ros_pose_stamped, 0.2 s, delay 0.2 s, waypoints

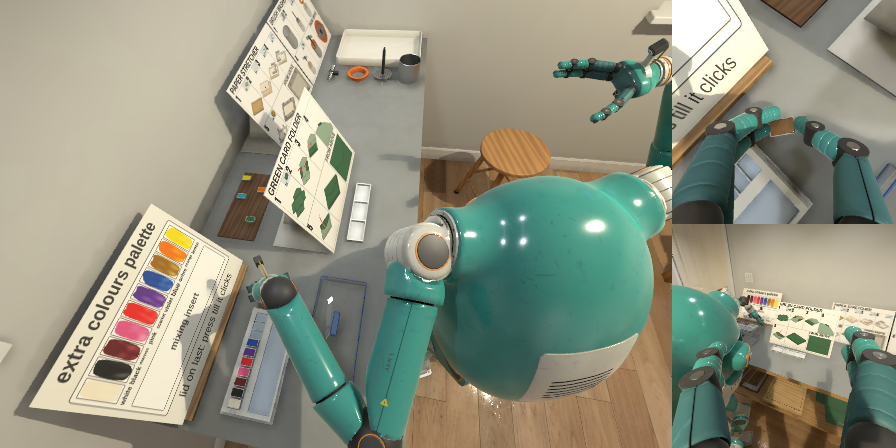R 292 -199 388, 3 99 -11, 99 -1 12, 126, tips 0 -75 146, 12 74 147, -12 74 147. L 147 583 58, 49 28 -82, 32 -94 -13, 19, tips 0 19 145, 12 -12 145, -12 -22 147. Base. Camera -211 409 847, 54 -5 -84, -19 -98 -7
right_pose: {position: {x: 0.2925, y: -0.1985, z: 0.3884}, orientation: {x: -0.501, y: -0.551, z: -0.506, w: 0.435}}
right_gripper: {position: 0.1261}
right_thumb: {thumb_x: 0.0000, thumb_y: -0.0749, thumb_z: 0.1456}
right_index: {index_x: 0.0115, index_y: 0.0736, index_z: 0.1467}
right_middle: {middle_x: -0.0115, middle_y: 0.0736, middle_z: 0.1467}
left_pose: {position: {x: 0.1468, y: 0.5828, z: 0.0583}, orientation: {x: -0.945, y: -0.138, z: -0.277, w: 0.107}}
left_gripper: {position: 0.0187}
left_thumb: {thumb_x: 0.0000, thumb_y: 0.0189, thumb_z: 0.1448}
left_index: {index_x: 0.0115, index_y: -0.0116, index_z: 0.1446}
left_middle: {middle_x: -0.0115, middle_y: -0.0223, middle_z: 0.1471}
base: {forward: 0.0000, left: 0.0000, turn_left: 0.000}

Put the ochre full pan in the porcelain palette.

right_pose: {position: {x: 0.2921, y: -0.1983, z: 0.3886}, orientation: {x: -0.501, y: -0.551, z: -0.506, w: 0.436}}
left_pose: {position: {x: 0.1095, y: 0.5982, z: 0.0731}, orientation: {x: -0.954, y: 0.008, z: -0.292, w: 0.068}}
left_gripper: {position: 0.0037}
left_thumb: {thumb_x: 0.0000, thumb_y: 0.0128, thumb_z: 0.1430}
left_index: {index_x: 0.0115, index_y: -0.0109, index_z: 0.1441}
left_middle: {middle_x: -0.0115, middle_y: -0.0122, middle_z: 0.1441}
base: {forward: 0.0005, left: -0.0006, turn_left: 0.001}
